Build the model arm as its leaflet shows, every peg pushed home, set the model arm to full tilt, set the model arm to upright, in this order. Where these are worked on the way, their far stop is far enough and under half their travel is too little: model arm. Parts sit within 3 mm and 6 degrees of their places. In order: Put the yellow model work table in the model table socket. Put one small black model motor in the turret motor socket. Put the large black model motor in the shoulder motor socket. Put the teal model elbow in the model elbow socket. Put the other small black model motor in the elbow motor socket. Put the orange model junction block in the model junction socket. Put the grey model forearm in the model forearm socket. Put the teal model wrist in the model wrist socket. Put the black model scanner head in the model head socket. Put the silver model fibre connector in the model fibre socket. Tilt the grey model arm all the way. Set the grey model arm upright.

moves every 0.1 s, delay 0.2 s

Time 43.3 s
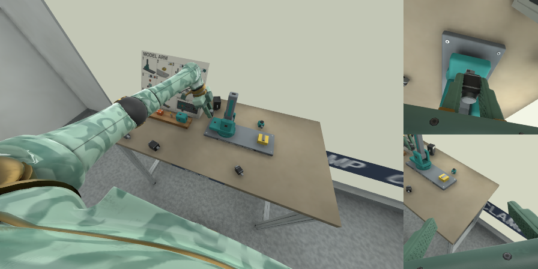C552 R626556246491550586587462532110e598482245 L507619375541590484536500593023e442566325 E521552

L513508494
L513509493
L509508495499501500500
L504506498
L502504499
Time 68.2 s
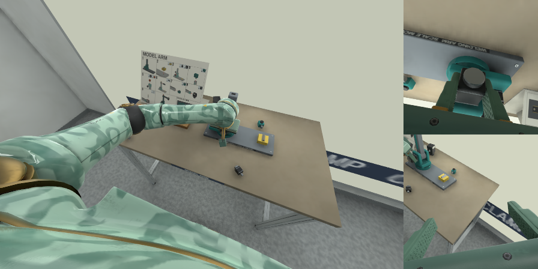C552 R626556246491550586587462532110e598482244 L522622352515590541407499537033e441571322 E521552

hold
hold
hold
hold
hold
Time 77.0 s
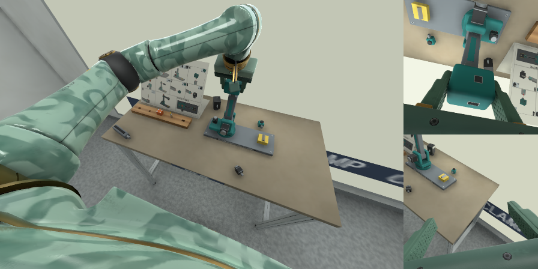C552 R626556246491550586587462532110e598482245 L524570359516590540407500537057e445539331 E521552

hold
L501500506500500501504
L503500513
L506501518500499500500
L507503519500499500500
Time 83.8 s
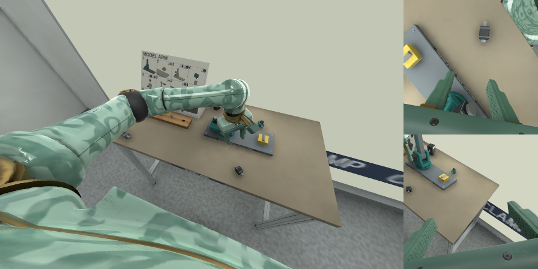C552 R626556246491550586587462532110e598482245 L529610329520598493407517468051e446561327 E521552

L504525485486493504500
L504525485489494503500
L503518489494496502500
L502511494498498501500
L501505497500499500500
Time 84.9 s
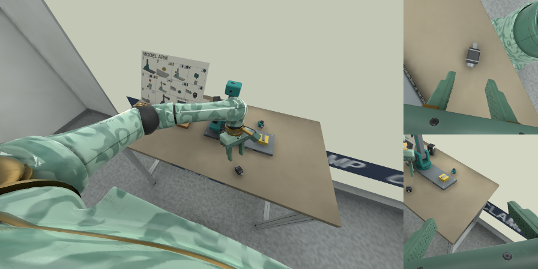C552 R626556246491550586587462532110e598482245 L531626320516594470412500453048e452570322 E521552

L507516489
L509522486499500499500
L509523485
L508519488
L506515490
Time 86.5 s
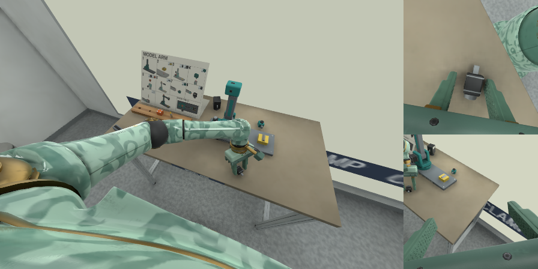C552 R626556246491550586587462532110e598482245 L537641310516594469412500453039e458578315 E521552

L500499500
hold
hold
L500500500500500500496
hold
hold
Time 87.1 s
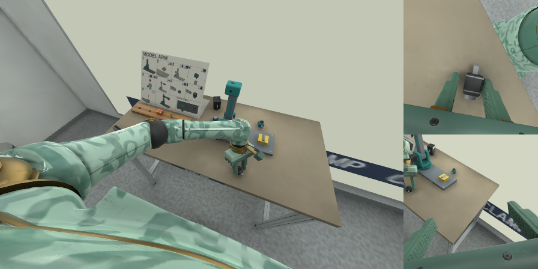C552 R626556246491550586587462532110e598482245 L537641310516594469412500453035e457578315 E521552

L499499499500500500495
hold
L500500500
L500500500500500500497
hold
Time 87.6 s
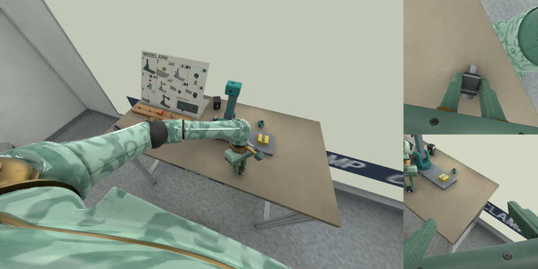C552 R626556246491550586587462532110e598482245 L537641310516594469412500453026e457578315 E521552

L500500500500500500496
hold
hold
L500500500500500500505
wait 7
L499496500
L499491500500499500500
L499483501501495501500
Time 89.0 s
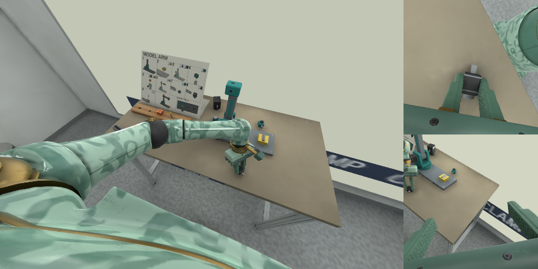C552 R626556246491550586587462532110e598482245 L537641310516594469412500453023e458578315 E521552

L498476503502490503500
L497476505502486503500e493490508
L496480506503484503500
L496483506504483503500
L496483507505483502500
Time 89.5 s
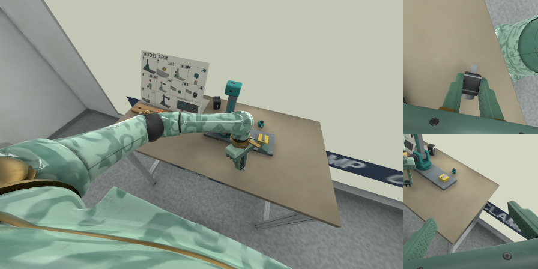C552 R626556246491550586587462532110e598482245 L536631312518595475421499439023e455574319 E521552

L496483507505483501500
L496484509505483500500
L496484509505483500500
L496484509505483499500
L496485508504483499500
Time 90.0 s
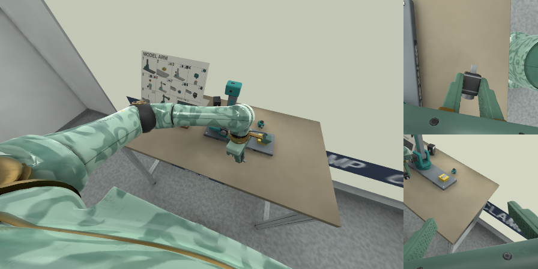C552 R626556246491550586587462532110e598482245 L534622317521597491445504416023e450569323 E521552

L495484509503482498500
L495484510503482498500
L495483509503483497500
L494483509502483497500
L494483510501482497500
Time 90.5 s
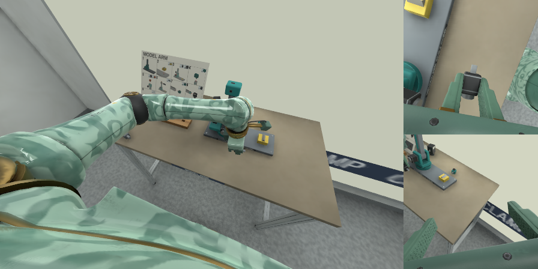C552 R626556246491550586587462532110e598482245 L532613322525597506476512404023e446563326 E521552

L494483510500482498500
L494483510500482498500
L494483510499482498500
L493482510498483498500
L493482510497483498500
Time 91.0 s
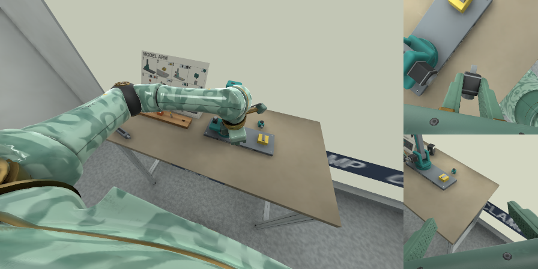C552 R626556246491550586587462532110e598482245 L529604327526595516511514402023e443557328 E521552

L493483510497482499500
L493483511497482499500
L493483511497482499500
L492483511497482500500e499487502
L492483512498482500500
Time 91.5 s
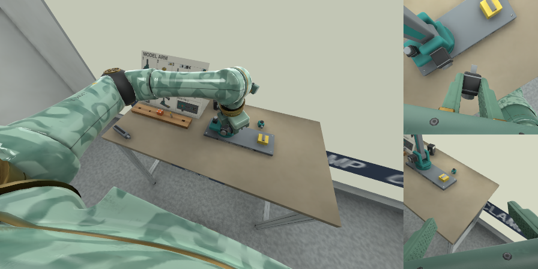C552 R626556246491550586587462532110e598482245 L525594333523595519544508410023e441549330 E521552

L493483512499483499500
L494483512499482499500
L494483513500482499500
L495484513501482498500
L495485514501482497500
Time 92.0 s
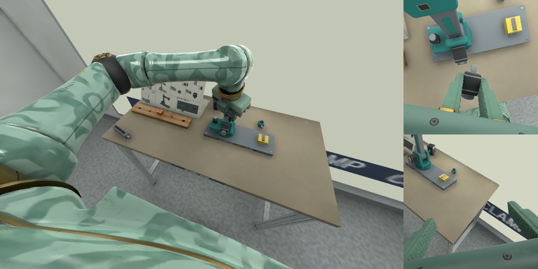C552 R626556246491550586587462532110e598482245 L521585340517596523572504430023e440540331 E521552

L495486516501483497500
L497487518502484497500
L499489519502485497500
L501493516502490497500
L502497511501496498500
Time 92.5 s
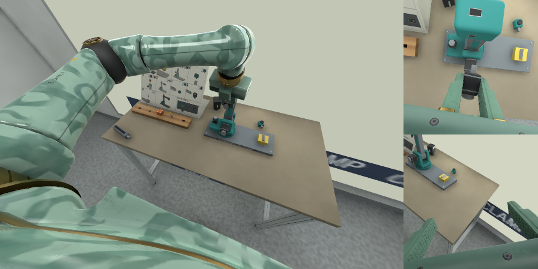C552 R626556246491550586587462532110e598482245 L519578349513594530590501457023e440533332 E521552

L501499505
L500500501
L500500500
hold
L500499500
L501499504
L502498508500499501500
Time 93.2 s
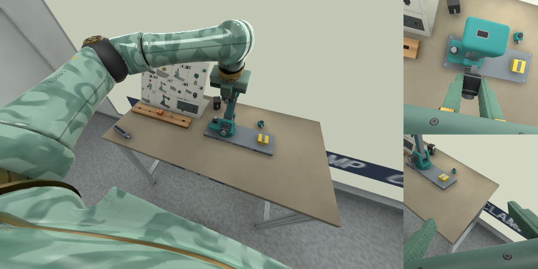C552 R626556246491550586587462532110e598482245 L520577354513594532593500463023e440532332 E521552

L502498508
L502498507
L502499505
L501500504
L501500503
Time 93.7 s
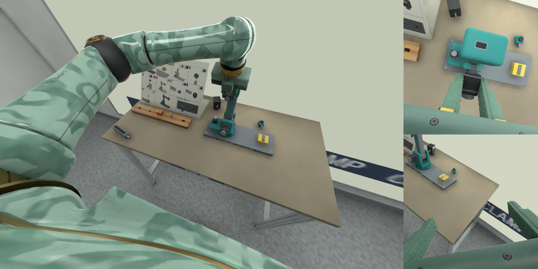C552 R626556246491550586587462532110e598482245 L521576357512594532593501464023e442532332 E521552

L501499504
L502500504
hold
L500501501
hold
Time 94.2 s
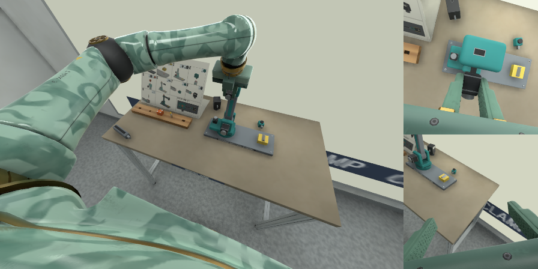C552 R626556246491550586587462532110e598482245 L522576359512594532593500464023e444532332 E521552

hold
hold
L501500502500500500504
L502500505
L502499506
L502500507
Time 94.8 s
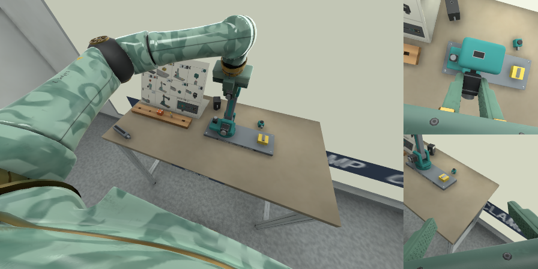C552 R626556246491550586587462532110e598482245 L522576360512594532593501464023e444532332 E521552

L503500509
L504500511
L504500511
L504500513
hold
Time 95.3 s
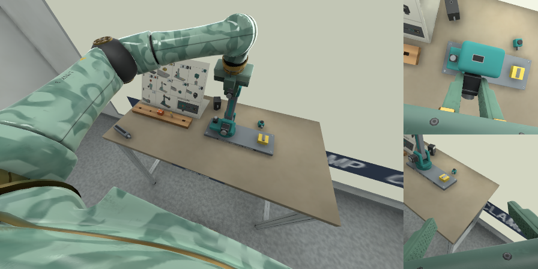C552 R626556246491550586587462532110e599482246 L523576361511594531593501464023e446533332 E521552

hold
hold
L502500507
L500500503
L499500501
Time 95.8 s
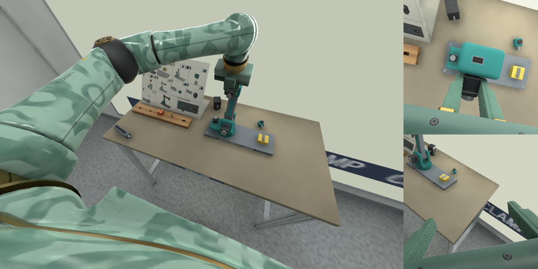C552 R626555246491550586587462532110e599482246 L523576362511595530593500464023e447533332 E521552

L499500500
L499500499
L499500498
hold
hold
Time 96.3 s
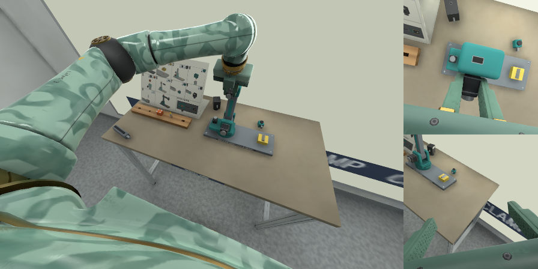C552 R626556246491550586587462532110e598482245 L522576361512594531593500464023e444532331 E521552

hold
L498500497500500500525
hold
hold
L500499500
hold
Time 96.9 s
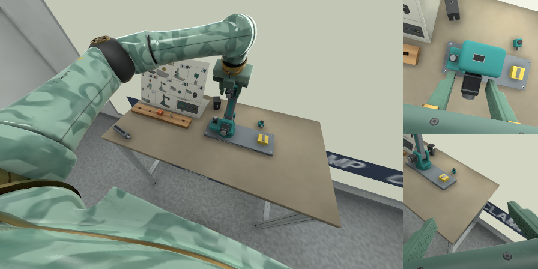C552 R626556246491550586587462532110e598482245 L522576360512594531593500464048e444532331 E521552

hold
hold
hold
hold
L499495498
L498489496
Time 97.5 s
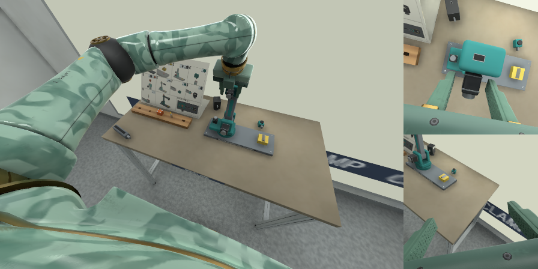C552 R626556246491550586587462532110e598482245 L522576360512594532593500464048e444532331 E521552

L496481493
L490477491
L474481491501500500500
L458489492502500499500e459499499
L449500495502500498500
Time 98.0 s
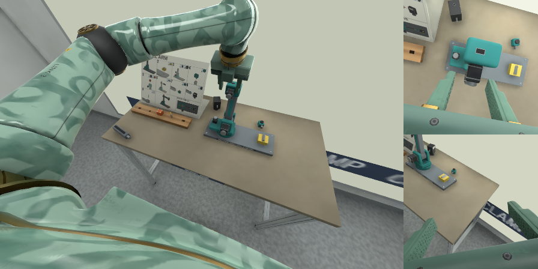C552 R626556246491550586587462532110e598482245 L519568357512594532593500464048e442527331 E521552

L447510497502500498503
L447515500502500499500
L447518502502500500503
L448521504502500501500
L449523507502499502500
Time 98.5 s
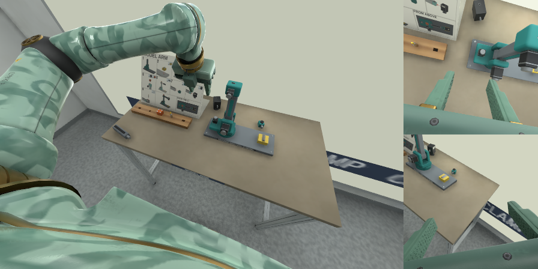C552 R626555246490550586587462532110e598482245 L491570356515592537593499464053e415531328 E521552

L451525511502498502500
L453526514502499503503
L455528516501499503500
L457529518501499502500
L459530521
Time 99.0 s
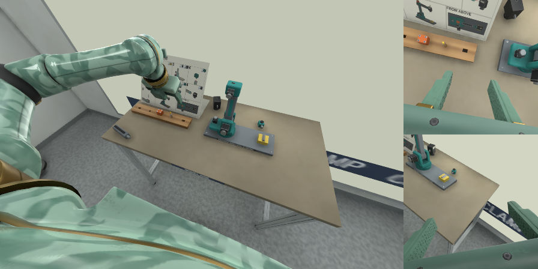C552 R626555246490550586587462532110e598482245 L464584361512591541594504465056e391539316 E521552

L461531523
L464532524500500499500
L466533525500501497500
L468534527500501497500
L471534527501501497500
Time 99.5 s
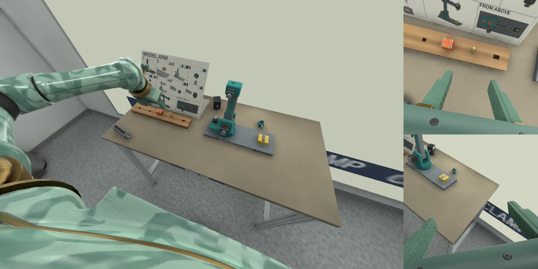C552 R626555246491550586587462532110e598482245 L443602374511591541594504465056e381543306 E521552

L477532526
L484528523501500498500
L492519516
L499510509
L502504504
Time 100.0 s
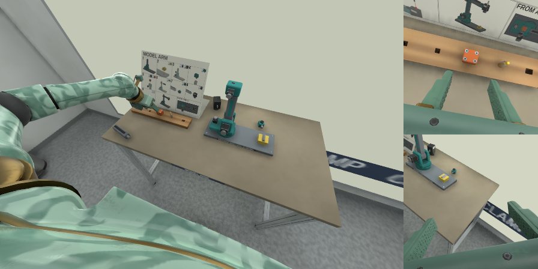C552 R626555246491550586587462532110e598482245 L429619387516590541593500464056e382548306 E521552

hold
hold
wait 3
L500498500
hold
hold
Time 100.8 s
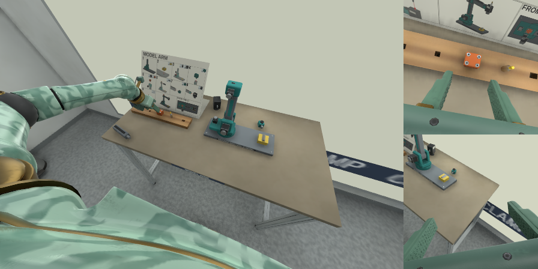C552 R626555246491550586587462532110e598482245 L430621389516590541593500464056e384550307 E521552

hold
L501504502
L502509506
L504517512
L506523516
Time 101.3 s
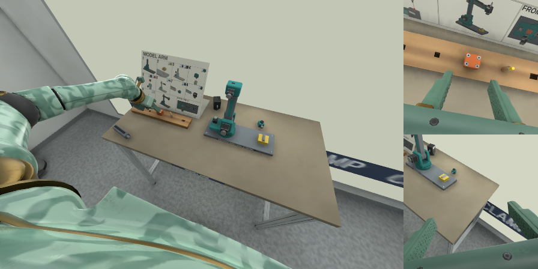C552 R626555246491550586587462532110e598482245 L430622390516590541593500464056e384550308 E521552

L506523517500500501500
L505519515
L504514511
L502511508501500500500
L501507505e507501504
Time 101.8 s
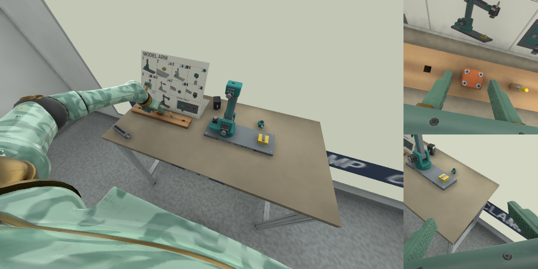C552 R626555246491550586587462532110e598482245 L433633397515590541593501464056e394557313 E521552

L501504503
L500501502
hold
hold
L501499499500500500496
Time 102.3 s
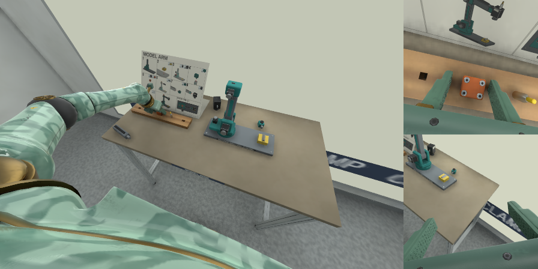C552 R626556246491550586587462532110e598482245 L433636400515590541593501464056e398559316 E521552

hold
L501500500500500500496
hold
L500500500500500500496
hold
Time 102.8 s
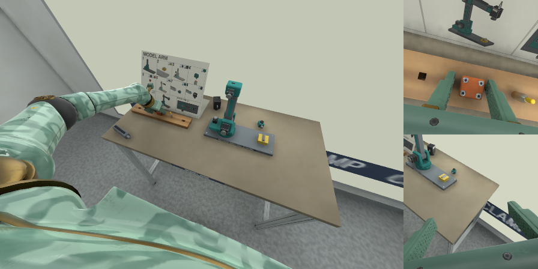C552 R626556246491550586587462532110e598482245 L434636400515590541593501464048e398559316 E521552

L500499499500500500496
hold
L500499500500500500496
hold
hold
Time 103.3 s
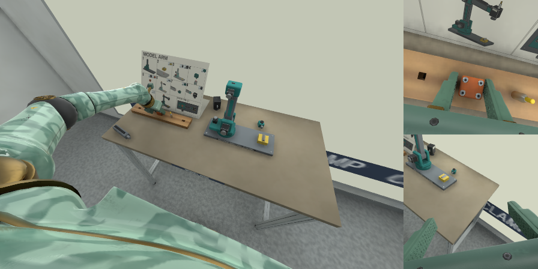C552 R626556246491550586587462532110e598482245 L434636400515590541593501464036e398559316 E521552

L500500499500500500496
hold
L499500500500500500496
hold
L500500500500500500496
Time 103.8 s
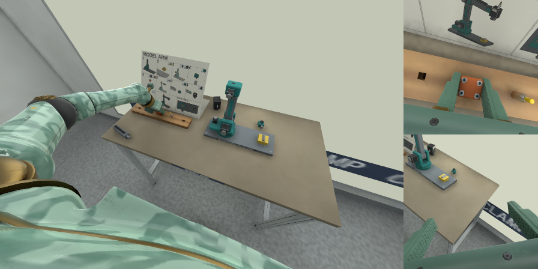C552 R626556246491550586587462532110e598482245 L434636400515590541593501464032e398559316 E521552

L500500500500500500505
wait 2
L500497500
L500493499
L500486499
L501480499
L507472497
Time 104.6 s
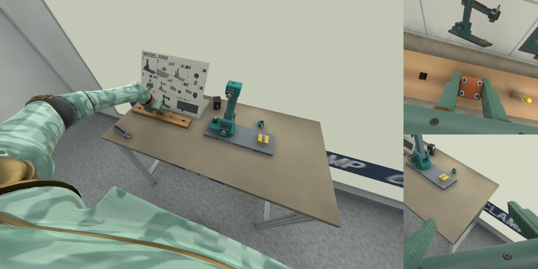C552 R626556246491550586587462532110e598482245 L434634399515590541593501464031e397558315 E521552

L514464495
L521459492500500501500
L528457490501499502500
L532458489501499502500
L534460489501499502500
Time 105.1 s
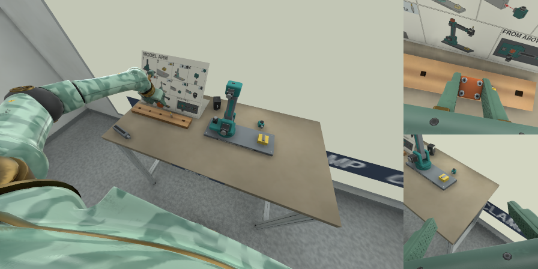C552 R626556246491550586587462532110e598482245 L441616397514590542593502464031e394551315 E521552

L536462488501499502500
L538463487
L539464487e517485513
L540465487500500499500
L540466487500501498500
